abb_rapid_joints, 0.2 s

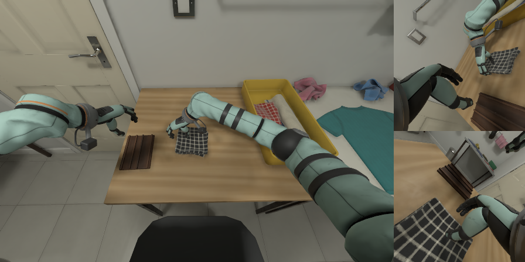R joints 67 19 -56 74 97 -73 -13, 492 76 34, 0 -2 -100, 1 100 -2, 48, tips 13 9 104, 18 69 105, 3 70 105. L joints 32 82 -21 137 79 -65 53, 431 225 182, 15 -9 -99, -85 50 -17, 44, tips 13 -11 105, 18 -67 105, 3 -68 105. Torso joints 233. Base. Head 0 46. Camera 144 2 548, 59 0 -81, 0 -100 0
T_ROB_R: MoveAbsJ [66.7,19.1,-56.3,74.2,97.3,-73.3,-13.1], vmax, fine, tool0;
T_ROB_R: g_MoveTo 47.7;
T_ROB_R: Set_thumb [12.5,9.2,104.4];
T_ROB_R: Set_index [17.9,69.3,105.1];
T_ROB_R: Set_middle [3.3,69.6,105.2];
T_ROB_L: MoveAbsJ [31.6,81.7,-21.2,136.6,78.9,-64.6,52.6], vmax, fine, tool0;
T_ROB_L: g_MoveTo 43.9;
T_ROB_L: Set_thumb [12.7,-11.1,104.6];
T_ROB_L: Set_index [17.9,-67.3,105.4];
T_ROB_L: Set_middle [3.5,-68.0,105.5];
Set_torso [233.2];
Set_base [0.0,0.0,0.0];
Set_head [-0.1,45.9];

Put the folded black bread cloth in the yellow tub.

T_ROB_R: MoveAbsJ [66.1,18.8,-56.5,73.9,96.8,-72.9,-13.6], vmax, fine, tool0;
T_ROB_R: g_MoveTo 47.9;
T_ROB_R: Set_thumb [12.6,8.9,104.4];
T_ROB_R: Set_index [17.9,69.5,105.1];
T_ROB_R: Set_middle [3.4,69.9,105.1];
T_ROB_L: g_MoveTo 44.3;
T_ROB_L: Set_thumb [12.8,-10.8,104.6];
T_ROB_L: Set_index [17.8,-67.2,105.4];
T_ROB_L: Set_middle [3.5,-68.0,105.4];
Set_base [-0.1,-0.1,0.0];
